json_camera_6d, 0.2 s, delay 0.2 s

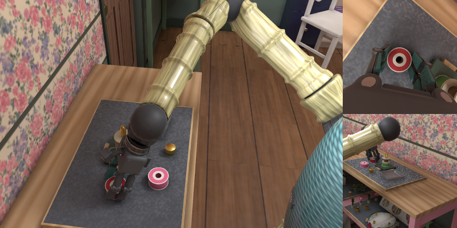R -150 189 808, -43 74 52, -21 -64 74, 56. Camera 730, 2 -75 -66
{"arm": {"position": [-0.150, 0.189, 0.808], "rotation": [-0.879, -0.201, -0.432, -0.214, -0.643, 0.735], "gripper": 0.056}}

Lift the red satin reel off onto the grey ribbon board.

{"arm": {"position": [-0.150, 0.191, 0.810], "rotation": [-0.879, -0.201, -0.431, -0.214, -0.643, 0.736], "gripper": 0.074}}
